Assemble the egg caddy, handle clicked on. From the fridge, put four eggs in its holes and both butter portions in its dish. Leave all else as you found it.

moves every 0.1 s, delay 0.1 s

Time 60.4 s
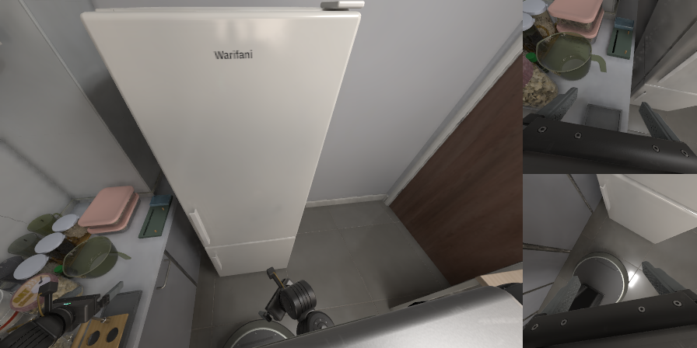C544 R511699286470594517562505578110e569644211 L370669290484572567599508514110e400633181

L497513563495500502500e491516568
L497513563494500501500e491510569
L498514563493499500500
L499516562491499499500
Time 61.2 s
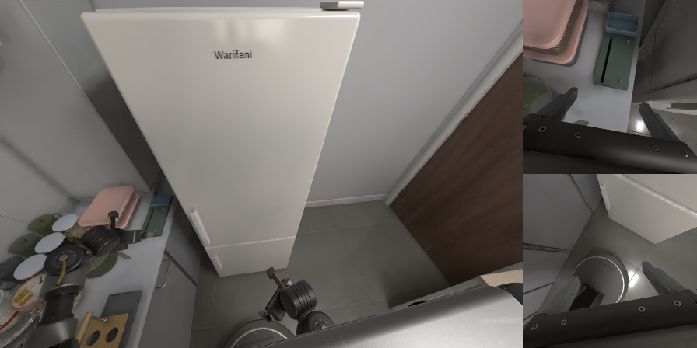C544 R511699286470594517562505578110e569644211 L367682340485586548599510513110e393637240

L498518537482499491500e502464576
L501514525485499492500
L500507512491499495500
hold
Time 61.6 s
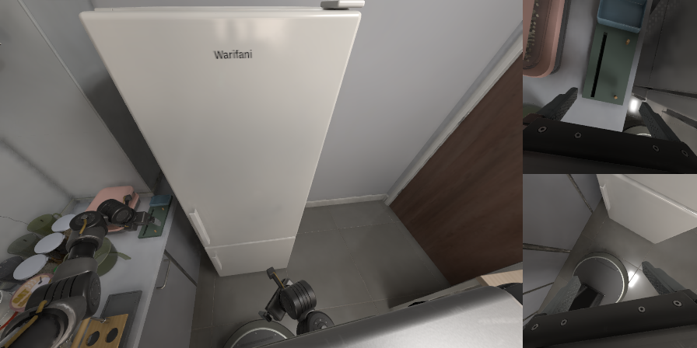C544 R511699286470594517562505578110e569644211 L367689354496596527599501513110e392624269

hold
hold
L501501500
B503500500
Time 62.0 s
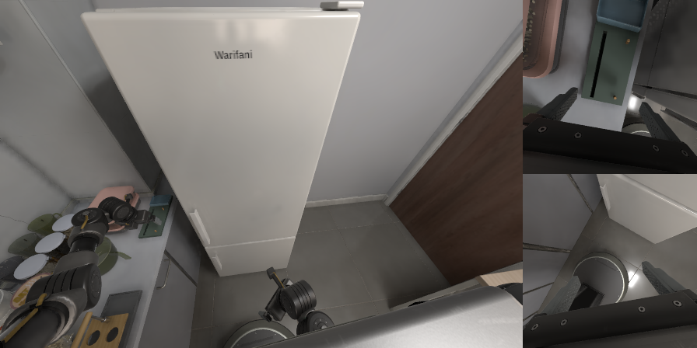C544 R511699286470594517562505578110e569644212 L367689355497597526599500513110e392621274

B513500500
B527500500
B542500499
B553500498
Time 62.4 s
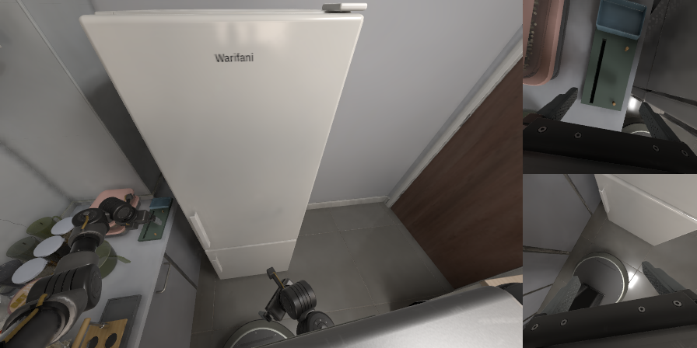C544 R511699287470594518562505578110e569644212 L366689356496596526599500513110e392621274

B560500498
B562500499
L500499499 B559500499
B551500499
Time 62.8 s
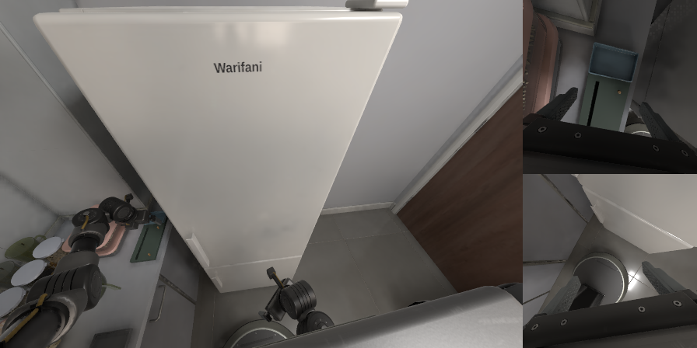C544 R511699286470594517562506578110e570644207 L367690354497597525599500513110e393621269

B541500499
B526500500
hold
hold
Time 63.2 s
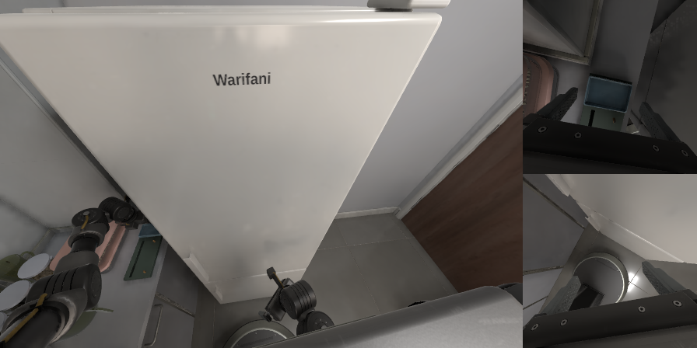C544 R512699285470594516562506578110e570643209 L367690354497597525599500513110e393621271

hold
hold
hold
hold
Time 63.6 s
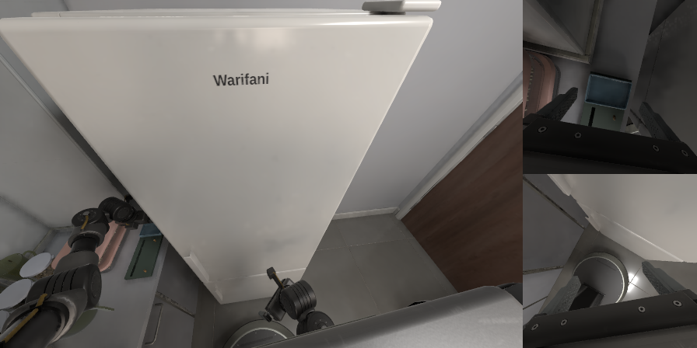C544 R511699287470594517562505578110e569644212 L367689355497597526599500513110e392621274

hold
hold
L500506498
L500516500
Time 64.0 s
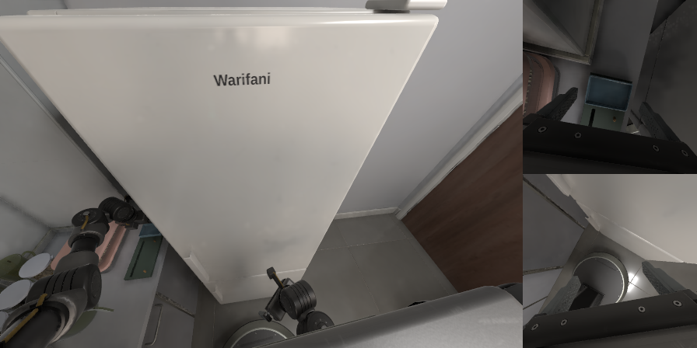C544 R511699286470594517562505578110e569644212 L367690355497597526599500513110e392621274

L500526502
L500529503
L500524502
L500514501
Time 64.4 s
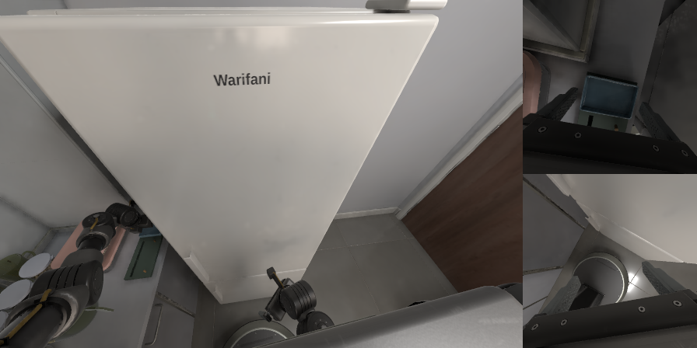C544 R511699286470594517562505578110e569644211 L367700355497597525599500513110e393620275

L500506501
hold
hold
hold
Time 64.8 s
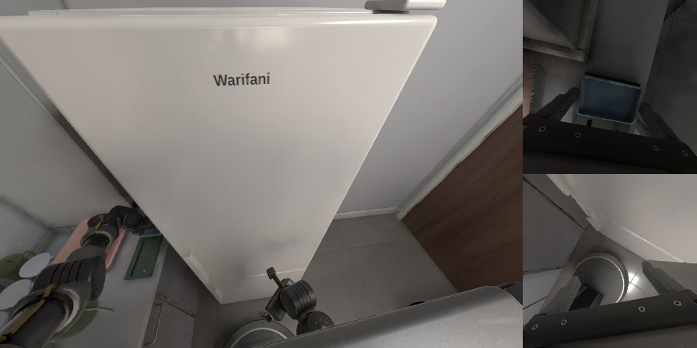C544 R511699286470594517562505578110e569644211 L367703355497597526599500513110e393618278

hold
L500499499500500500484
hold
hold
hold
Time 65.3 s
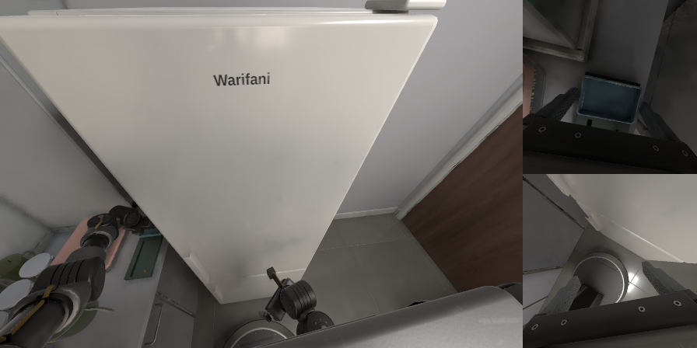C544 R511699286470594517562505578110e569644211 L367702355497597526599500513110e393618277

hold
hold
L500500500
hold
L500497500
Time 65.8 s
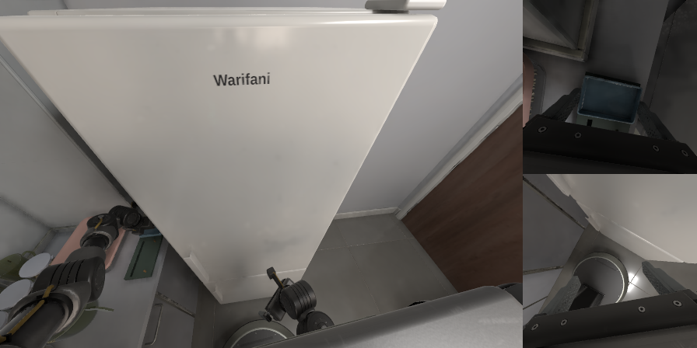C544 R511699286470594517562505578110e569644211 L367702355497597526599500513099e393618277

L501491498
L503485494503506501500
L507480488508517502500
L510479481511526504500
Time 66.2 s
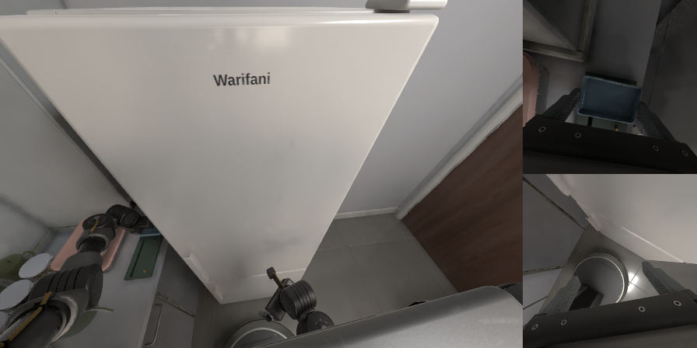C544 R511699286470594517562506578110e569644211 L367698354497596528600501508099e393621274

L512479476511531505500
L514482472509533506500
L514484470507533507500
L516486468504533507500
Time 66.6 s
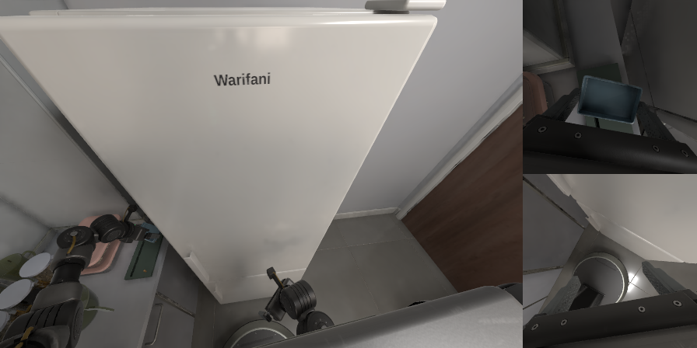C544 R511699286470594517562505578110e569644211 L372690344504591541594511467099e388629257

L516487467502533508500
L515488464500533509500e480494475
L515490461498533509500e472485475
L514492459496533509500e464475478
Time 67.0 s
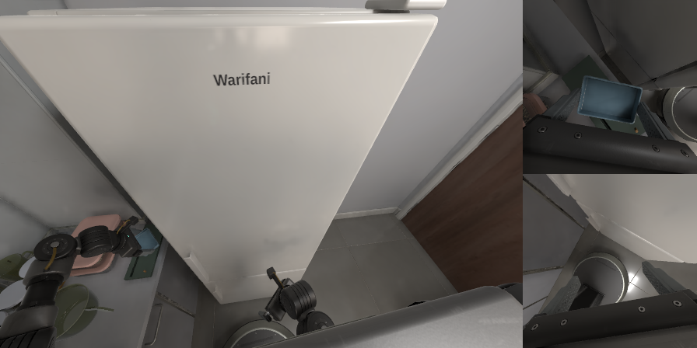C544 R511699286470594517562505578110e569644211 L378685330511591540568522430099e382629244

L514495457494534509500e462469482
L513497455493534508500e464466486
L513497453492533507500e468465491
L511499452491533506500e471464495
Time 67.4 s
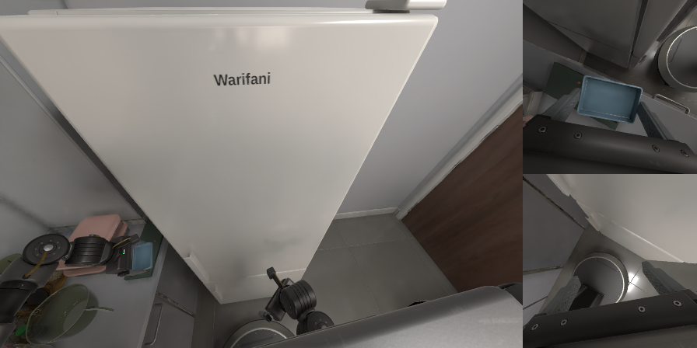C544 R511699286470594517562505578110e569644211 L384683313515595526527522406099e368618237

L509501450490533505500e475465499
L506502449489532504500e479468501
L505503448489532504500e483470502
L503505447489533502500e486473503
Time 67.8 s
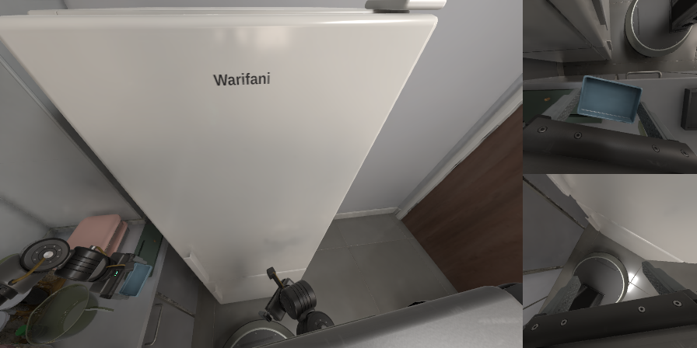C544 R511699286470594517562505578110e569644211 L388683294515599506481509402099e358604235

L500507447490533501500e488475502
L498509445490533500500e489478500
L496510445491533499500e492484496
L493511445492533497500e494490489
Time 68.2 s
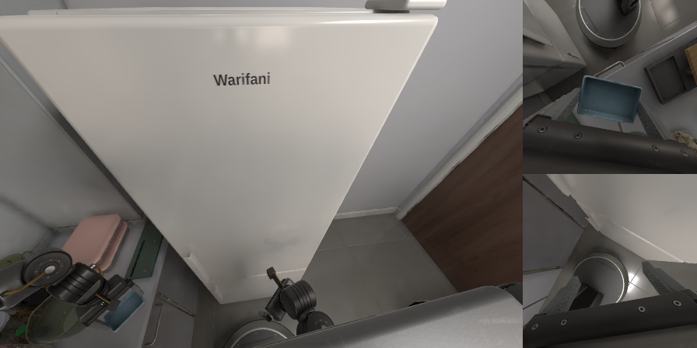C544 R511699286470594517562505578110e569644211 L388686272511598486439496421099e353594235

L490513444494533496500
L487515445497533496500
L484516444499533496500
L485515451500529496500
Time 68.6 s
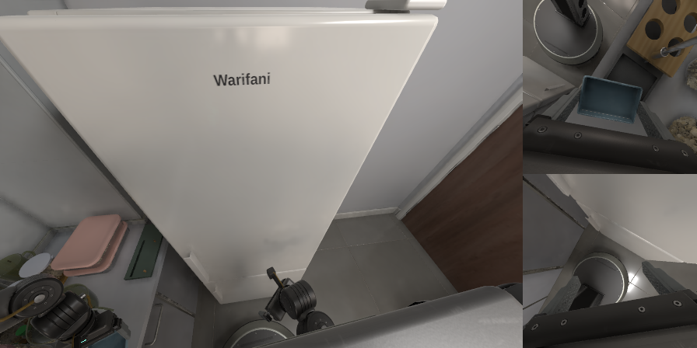C544 R511699286470594517562505578110e569644211 L384692249507596475410495457099e350591228

L487512462501523496500
L491508476501515497500
L495503489
hold
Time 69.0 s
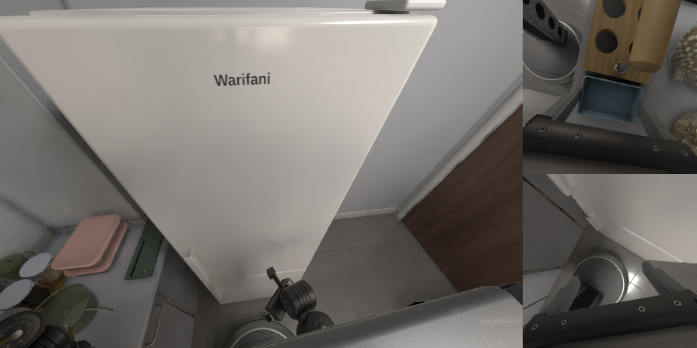C544 R511699286470594517562505578110e569644211 L379697236504596474401500485099e349588220

hold
hold
hold
L501500500501500500500
L501502501502500500500
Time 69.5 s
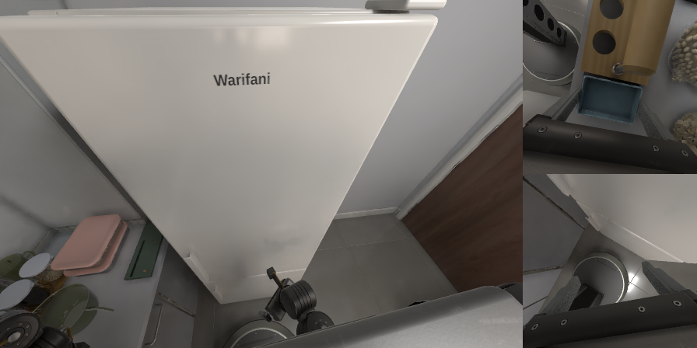C544 R511699286470594517562505578110e569644211 L379697235504596474401500485099e349587219

L500504500504500500500
L500506500505500501500
L500506500505500501500
L501506501504500501500
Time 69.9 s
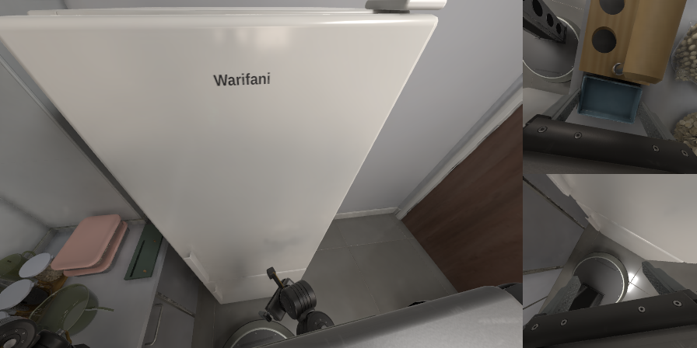C544 R511699286470594517562505578110e569644211 L379699235504598478401500485099e349586217

L500505501503500500500
L500506500
L500505500
L500504500
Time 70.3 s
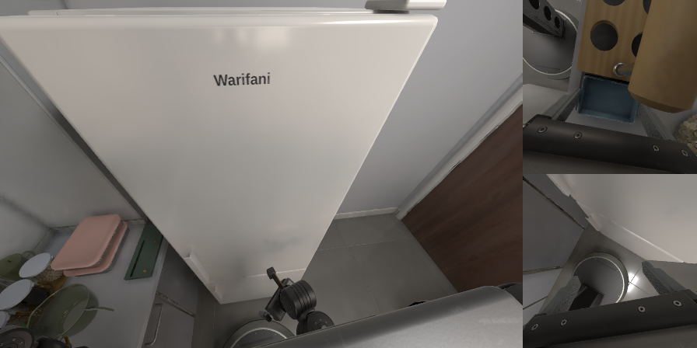C544 R511699286470594517562505578110e569644211 L379701236503598482401501485099e349587216

L500502499
L500501498
L501501497499500500500
L500502498496500500500
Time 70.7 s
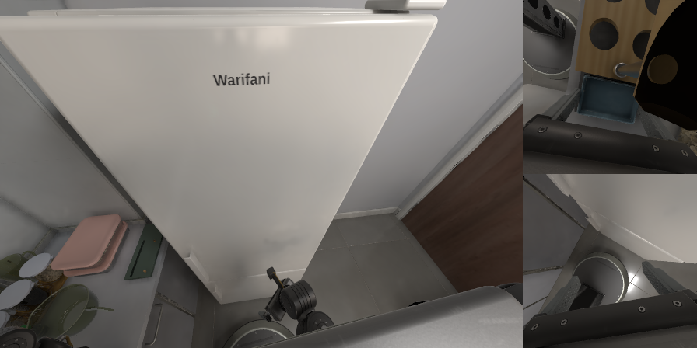C544 R511699286470594517562505578110e569644211 L379702236503598483401500485099e349588216

L500503499494500499500
L500503500494500499500
L500502500496500499500
hold
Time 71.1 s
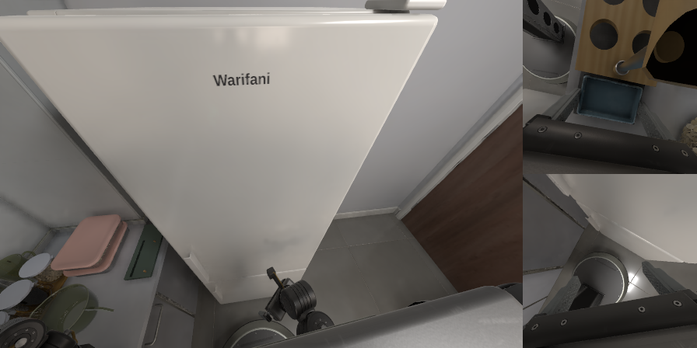C544 R511699286470594517562505578110e569644211 L379703235503597476401500485099e350591219

hold
L500500500500500500500
hold
hold
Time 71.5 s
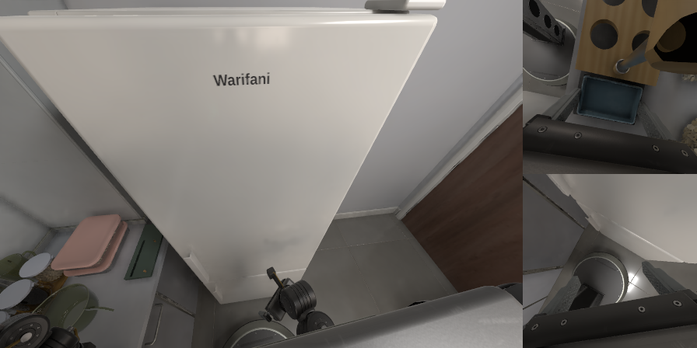C544 R511699286470594517562505578110e569644211 L379703236504597474401500485099e350591220

hold
L500500500500500500511
hold
hold
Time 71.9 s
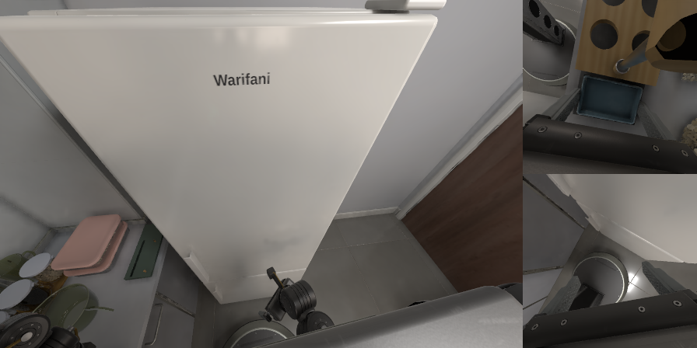C544 R511699286470594517562505578110e569644211 L379703236504596474401500485108e350591220

hold
L500499500
L500491500
L501480502500499500500
L504471510500493498500
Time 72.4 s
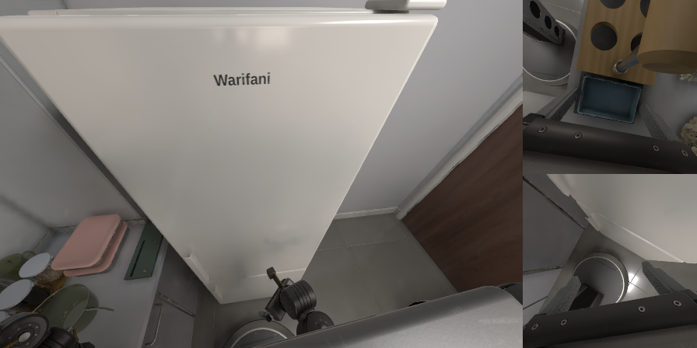C544 R511699286470594517562505578110e569644211 L379701236504596474401500485110e350591220

L508468520501484495500
L512472531501476493500
L514479539501472492500
L514483542500470492500
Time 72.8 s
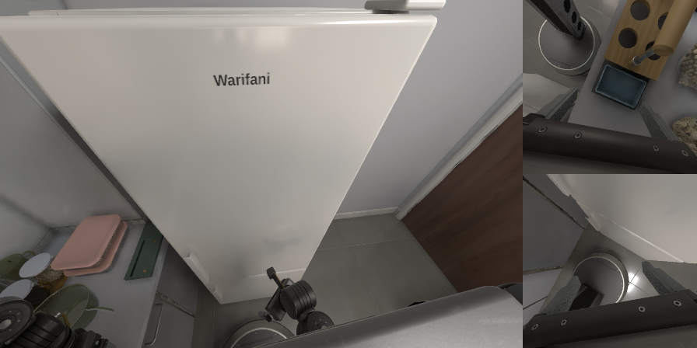C544 R511699286470594517562505578110e569644211 L382689245516596478408507462110e347584220

L514484544501468491500
L514484543501468491500
L514483544501469491500
L514482544501469492500
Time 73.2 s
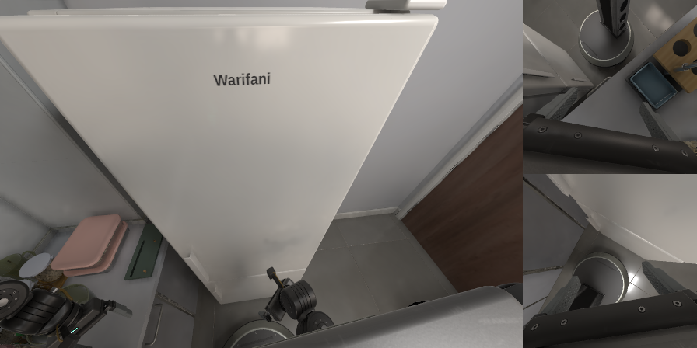C544 R511699286470594517562505578110e569644211 L388682262535593491435517426110e347583221

L514482545501468492500
L514483545502468491500
L513483545502469491500
L512483545501469491500
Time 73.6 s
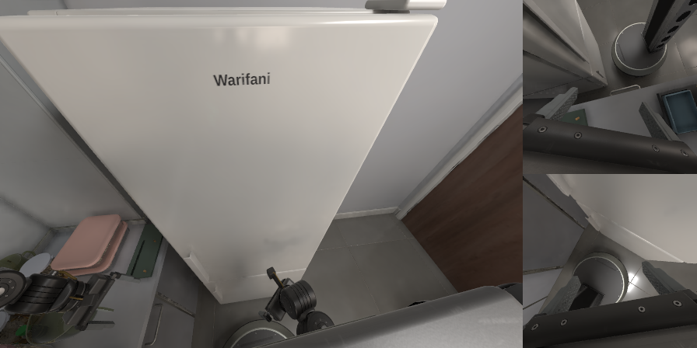C544 R511699286470594517562505578110e569644211 L393675281545589510475524406110e347583222

L511482545501469492500
L511482545502468492500
L510483544502469492500
L509486537501474493500
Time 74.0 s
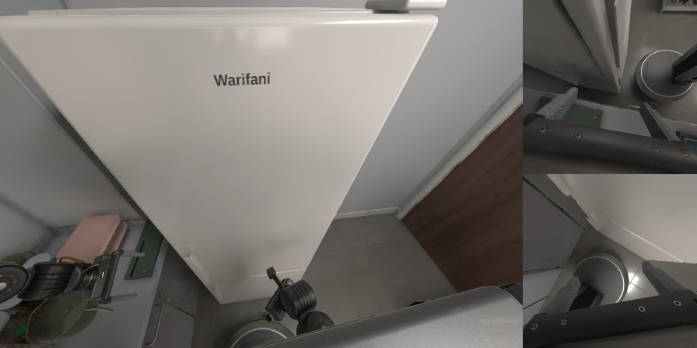C544 R511699286470594517562505578110e569644211 L397668299546583532520526406110e348585223

L506489528501480494500
L503493516501488497500
L501497506
hold
